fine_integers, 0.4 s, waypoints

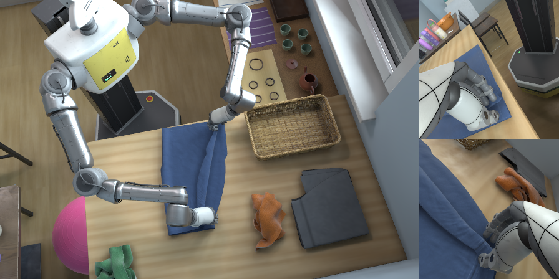R 785 -201 27, -8 -10 -99, 61 79 -13, 30, tips 15 27 134, 25 74 135, 6 74 135, -11 75 131. L 555 165 28, 2 3 -100, 61 79 3, 17, tips 16 -34 134, 25 -67 135, 7 -68 135, -11 -68 131. Base. Camera 1029 -347 1534, -28 26 -92, 74 67 -4
78471,-20080,2702,-9968,-29279,1842,3008,1475,2743,13417,2497,7385,13505,635,7358,13522,-1108,7455,13115,55482,16501,2761,10038,29667,464,1739,1577,-3372,13427,2480,-6709,13540,655,-6753,13536,-1122,-6778,13102,0,0,0

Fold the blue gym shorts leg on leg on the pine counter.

79876,-18145,3006,-10114,-29782,-377,3925,1349,2183,13419,2499,8021,13507,637,8035,13524,-1110,8108,13117,56389,17664,3046,9904,29285,1878,2600,1449,-2788,13410,2480,-7320,13537,645,-7353,13532,-1130,-7384,13103,3,1,-4
